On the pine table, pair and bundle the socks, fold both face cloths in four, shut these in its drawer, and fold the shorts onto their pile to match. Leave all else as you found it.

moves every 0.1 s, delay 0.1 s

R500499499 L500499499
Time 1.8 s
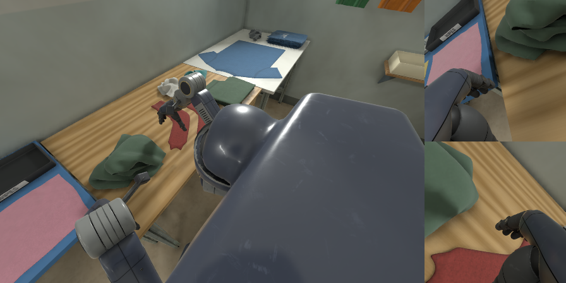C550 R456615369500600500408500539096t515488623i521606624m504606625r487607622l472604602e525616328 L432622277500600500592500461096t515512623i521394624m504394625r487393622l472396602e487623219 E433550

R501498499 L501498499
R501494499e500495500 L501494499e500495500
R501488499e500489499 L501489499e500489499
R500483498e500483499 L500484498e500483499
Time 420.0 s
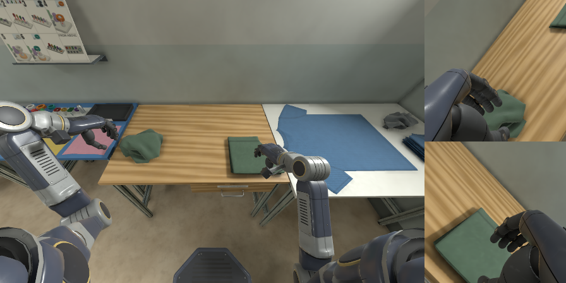C549 R550631339495598518471482594050t515514624i521579626m504579625r488580622l472582609e568632245 L408599337504600508458509410030t514475624i521431625m504431625r487430622l472428609e413615277 E500549

R499497500
hold
hold
hold
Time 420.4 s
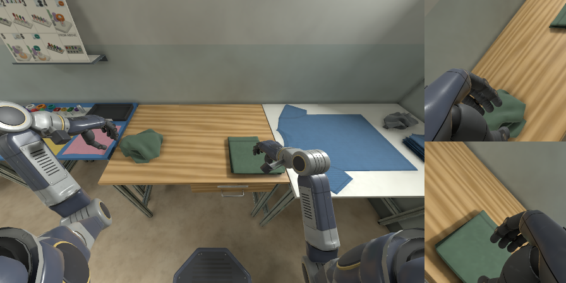C549 R550629340495598516469483594050t515514624i521579626m504579625r488580622l472582609e573630247 L409599337504600508458509410030t514475624i521431625m504431625r487430622l472428609e413615277 E500549

hold
hold
R501500499
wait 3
B503505500
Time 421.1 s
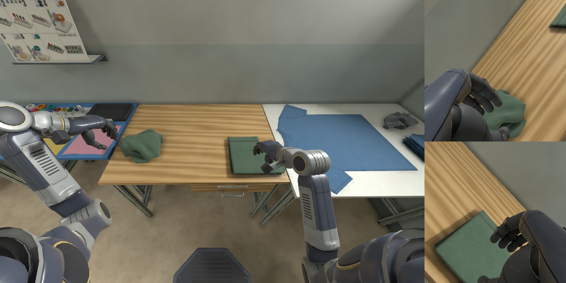C549 R550630340494598517470482594050t515514624i521579626m504579625r488580622l472582609e573631247 L409599337504600508458509410030t514475624i521431625m504431625r487430622l472428609e413615277 E500549

B509513500
B516522501
B522530501
B526537501
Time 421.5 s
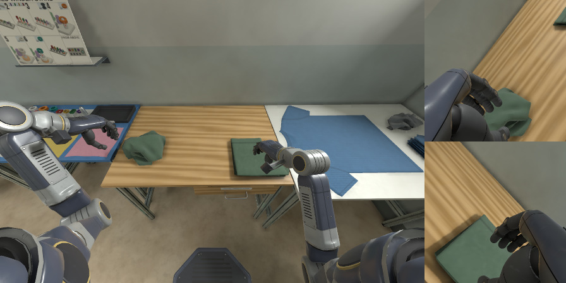C549 R549630341494598517470482594050t515514624i521579626m504579625r488580622l472582609e572631248 L408599338503600508458509410030t514475624i521431625m504431625r487430622l472428609e412615278 E500549

B530543501
B534547501
B537550501
B537552502
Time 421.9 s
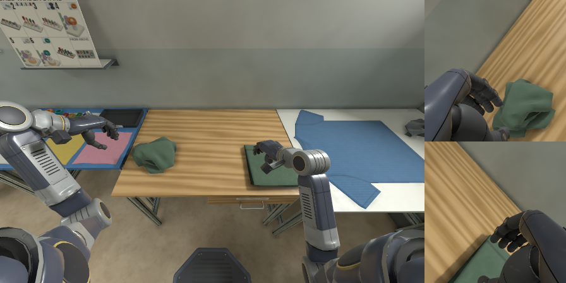C549 R550630340494598517470482594050t515514624i521579626m504579625r488580622l472582609e576631246 L408599337504600508458509410030t514475624i521431625m504431625r487430622l472428609e416615275 E500549

B537552502
B536551501
B534548501
B531543501
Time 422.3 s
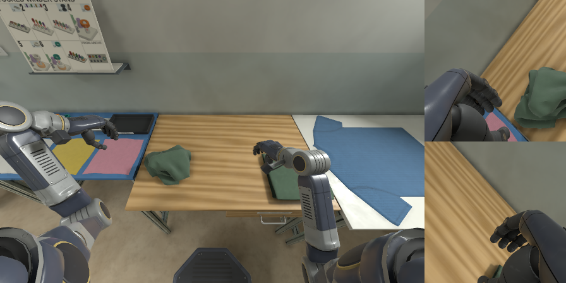C549 R550630340495598516470483594050t515514624i521579626m504579625r488580622l472582609e574631247 L409599337504600508458509410030t514475624i521431625m504431625r487430622l472428609e414615276 E500549

B527537501
B522531501
B516523501
B510514500
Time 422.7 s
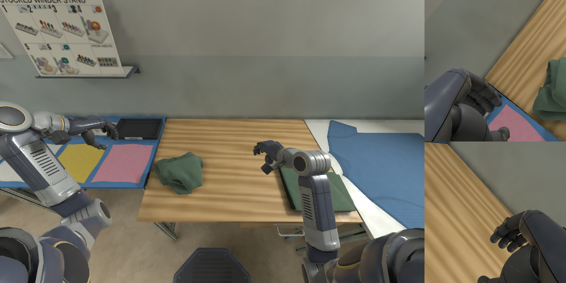C549 R550630339495599516470483594050t515514624i521579626m504579625r488580622l472582609e574631246 L409599336504600508458509409030t514475624i521431625m504431625r487430622l472428609e414615276 E500549

hold
hold
hold
hold
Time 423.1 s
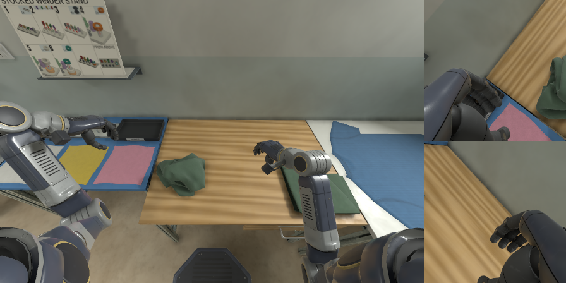C549 R550629340494598517470482594050t515514624i521579626m504579625r488580622l472582609e573631247 L409599337504600508458509410030t514475624i521431625m504431625r487430622l472428609e413615277 E500549

hold
hold
hold
hold
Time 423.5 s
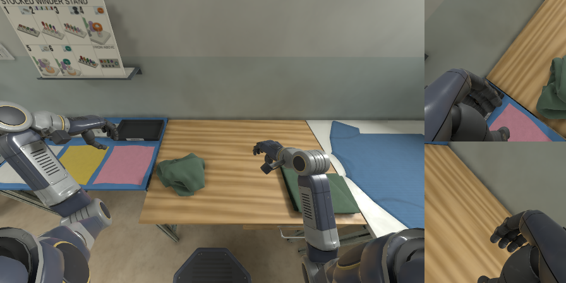C549 R550630340495598517469483594050t515514624i521579626m504579625r488580622l472582609e573631247 L409599337504600508458509410030t514475624i521431625m504431625r487430622l472428609e413615277 E500549

hold
hold
R496504496501497500500t500496500i500504500m500504500r500504500l500504500
R490509492502494501500t500495500i500505500m500505500r500505500l501504500
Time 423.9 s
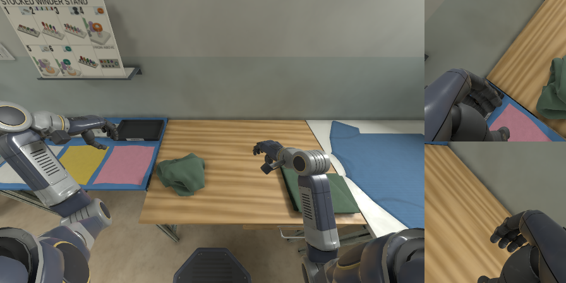C549 R549630339494598517468482593051t515514624i521580626m504580625r488581622l472583609e571631246 L408599337504600508458509410030t514475624i521431625m504431625r487430622l472428609e413615277 E500549

R483515488503491502500l501504500
R476520484504488502500
R472523483505486503500
R469524484506484503500
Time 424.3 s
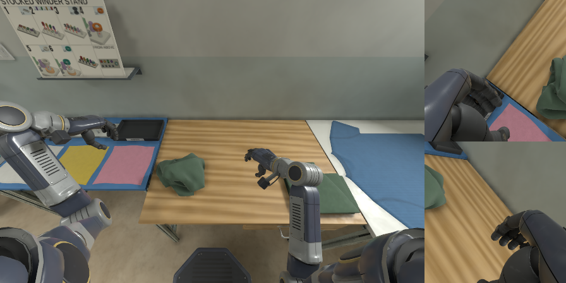C549 R541637334488597520455477586059t515510624i521584626m504584625r488585622l473587609e556633239 L409599337504600508458509410030t514475624i521431625m504431625r487430622l472428609e413615277 E500549

R469526485505484502500
R468526485505485503500
R468526486505486504500
R467526487504486504500
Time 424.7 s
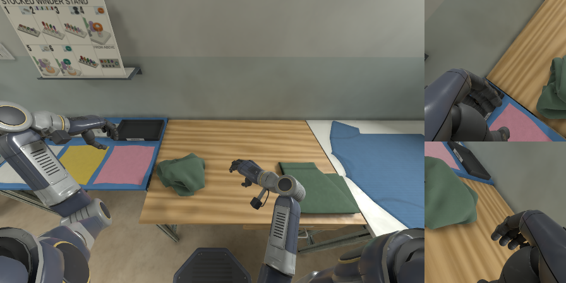C549 R526649328478594525438467572060t515509624i521584626m504584625r488585622l473587609e532629231 L409599337504600508458509410030t514475624i521431625m504431625r487430622l472428609e413615277 E500549

R466525488504487504500e489495492
R467524490504488504500e492496494
R475518493503491503500
R484511495502494502500
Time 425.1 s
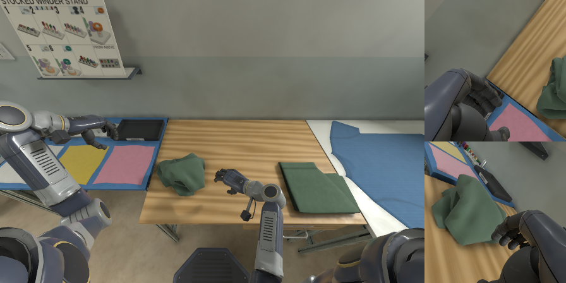C549 R511660324468591525428459556060t515509624i521584626m504584625r488585622l473587609e526627227 L409599337504600508458509410030t514475624i521431625m504431625r487430622l472428609e413615277 E500549

R493505497501497501500
hold
R501500499
hold
R500500499500500501500t500502500i500498500m500498500r500498500l500498500
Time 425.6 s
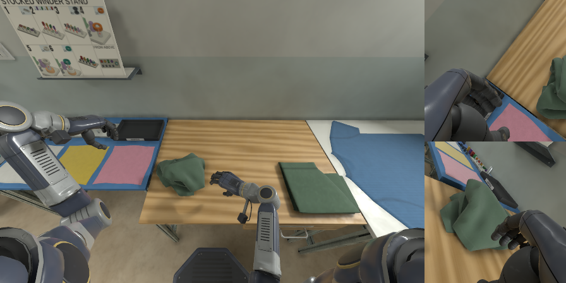C549 R507662323466591525426458553060t515509624i521584626m504584625r488585622l473587609e526627226 L409599337504600508458509410030t514475624i521431625m504431625r487430622l472428609e413615277 E500549

R497502501501499502500t500506500i500499500m500499500
R494505504502499502500t500502500i500498500m500499500
R490509507503498504500
R486512508504497506500t500498500
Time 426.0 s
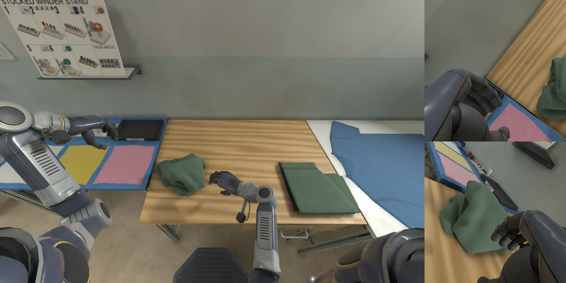C549 R505664325463589526427455551055t515513624i521583626m504583625r488583622l473585609e527627226 L409599337504600508458509410030t514475624i521431625m504431625r487430622l472428609e413615277 E500549

R485514509504496506500
R485514509504496506500e514506511
R487514508504497507500e513505511
R488513507504498506500e516505510
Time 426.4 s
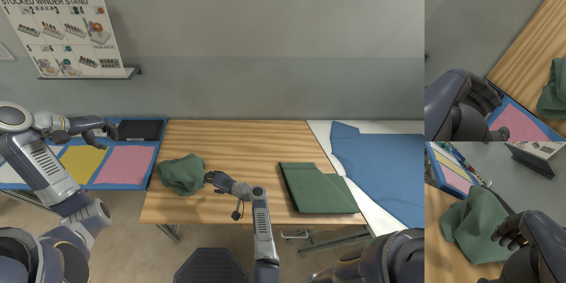C549 R497670329453584528429445544056t515511624i521582626m504583625r488583622l473585609e533630230 L409599337504600508458509410030t514475624i521431625m504431625r487430622l472428609e413615277 E500549

R490513506504499504500e517505509
R491513505503500503500
R491510505
R492506504501500502500
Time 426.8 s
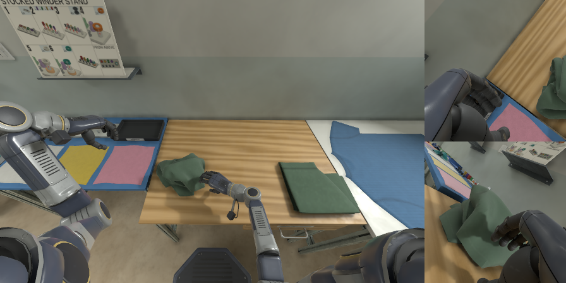C549 R492676332448580531431440540056t515511624i521582626m504583625r488583622l473585609e540632234 L409599337504600508458509410030t514475624i521431625m504431625r487430622l472428609e413615277 E500549

R493503503
R492502503e497500505
R491502503e493500505
R492502504t500496501
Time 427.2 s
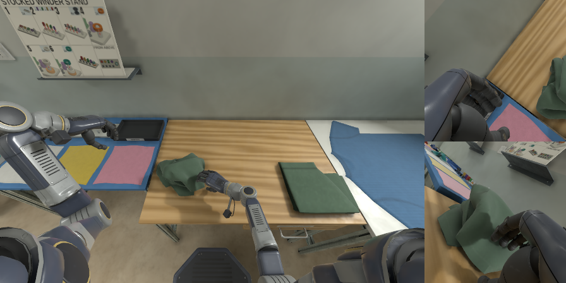C549 R489677335447579531432439540053t515514624i521582626m504583625r488583622l473585609e542633238 L409599337504600508458509410030t514475624i521431625m504431625r487430622l472428609e413615277 E500549

R492501504t500495501
R493501503t500493501
R494502503t500493500
R494502503t500493500
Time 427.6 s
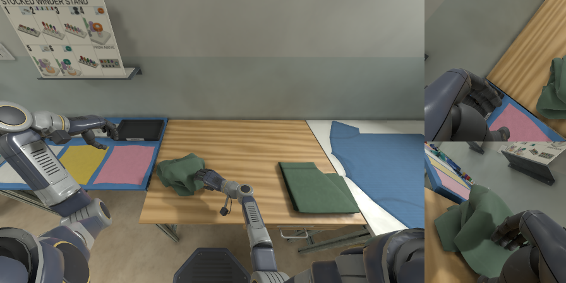C549 R486676337447579532432439540053t515514625i521582626m504583625r488583622l473585609e538632240 L409599337504600508458509410030t514475624i521431625m504431625r487430622l472428609e413615277 E500549

R495502502t500493500
R496502500t499493500
R498503499t499493500
hold
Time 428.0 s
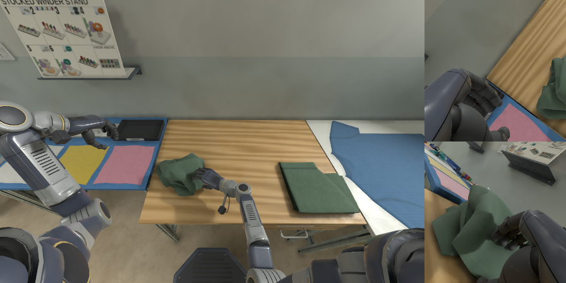C549 R484676338447579531432439540055t515512624i521582626m504583625r488583622l473585609e535631241 L409599337504600508458509410030t514475624i521431625m504431625r487430622l472428609e413615277 E500549

hold
R500503499500500500500t500501500i500496500m500496500r500496500l500497500
Rt500503500m500495500r500495500l500496500
R499503499500500499500t500504500i500495500m500495500r500495500
R499502500499500498500t500504500i500495500m500495500r500495500l500497500
